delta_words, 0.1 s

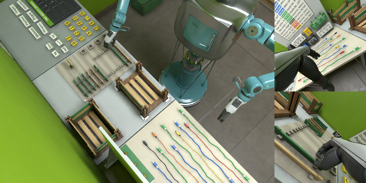R -178 1424 931, 0 100 -1, -75 0 -66, 14, tips 15 32 124, 24 61 125, 6 62 125. L 494 1257 400, 0 100 0, 64 0 77, 96, tips 15 12 123, 21 -106 124, 4 -106 125. Base. Camera 1476, 0 92 38, 100 0 0

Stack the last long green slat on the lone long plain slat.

R down 2 tipaway 0 close 1t500500500i500500500m500499500 L right 0
